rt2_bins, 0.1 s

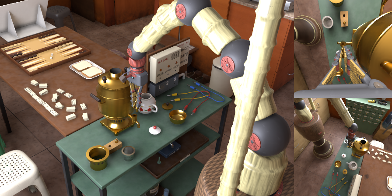R 697 49 214, 0 0 -100, 98 20 0, 5. Camera -384 671 1125, 69 -43 -58, -52 -86 2

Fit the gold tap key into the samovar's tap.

0 128 132 125 128 128 128 255
